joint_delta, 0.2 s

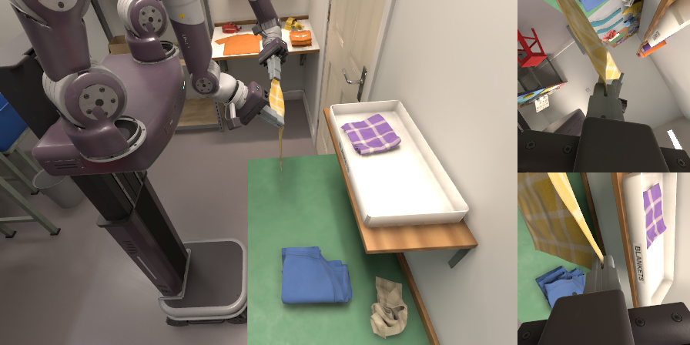R joints -44 8 59 108 44 -44 -90, 401 -10 1182, 74 5 -67, 67 -4 74, 2. L joints 35 44 43 68 -130 -83 156, 406 225 1183, 0 -93 -38, 70 -27 66, 2. Torso joints 987. Base. Camera 371 -630 1653, -4 68 -73, 100 -2 -7

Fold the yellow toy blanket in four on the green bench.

R499499502501500498502501 L500498501501500501499498 B500500500
